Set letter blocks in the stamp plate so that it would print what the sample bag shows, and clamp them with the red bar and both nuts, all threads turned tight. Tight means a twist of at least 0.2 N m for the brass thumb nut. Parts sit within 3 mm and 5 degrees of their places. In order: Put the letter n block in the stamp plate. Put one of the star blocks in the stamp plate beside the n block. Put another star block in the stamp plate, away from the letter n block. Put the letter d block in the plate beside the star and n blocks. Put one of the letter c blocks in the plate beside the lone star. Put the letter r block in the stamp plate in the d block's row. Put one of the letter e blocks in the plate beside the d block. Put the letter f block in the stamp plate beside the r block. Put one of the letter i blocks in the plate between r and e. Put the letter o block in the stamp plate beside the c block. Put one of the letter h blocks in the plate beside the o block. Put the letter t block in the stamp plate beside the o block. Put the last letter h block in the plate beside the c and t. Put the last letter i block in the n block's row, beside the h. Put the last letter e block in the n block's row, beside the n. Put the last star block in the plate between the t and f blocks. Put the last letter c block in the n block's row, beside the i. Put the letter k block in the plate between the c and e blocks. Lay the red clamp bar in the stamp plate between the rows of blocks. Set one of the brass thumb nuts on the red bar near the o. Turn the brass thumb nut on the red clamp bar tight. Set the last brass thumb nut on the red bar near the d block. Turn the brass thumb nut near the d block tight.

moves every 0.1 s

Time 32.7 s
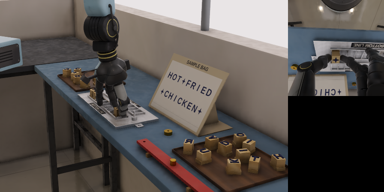C519 R485623579517598513452496588023t500475676i530597676m500522678r470600675e456441570

R500496500
R500493500i500510494m500502500r500509494
R500485500i500516490r500514491
R500479498t500499500i500520487m500503500r500515490
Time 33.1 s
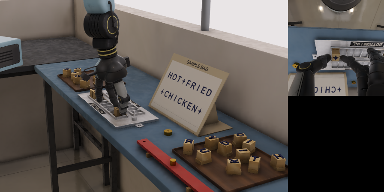C519 R486619579517598513453496588027t500473676i530604672m500524678r470606671e453438566

R498480485500503501500i500516489r500515489
R497486472500506501500t500499500i500512491r500512491
R502490466500509501500i500508494r500509493
R508492468500511502500t500499500i500505496r500505496
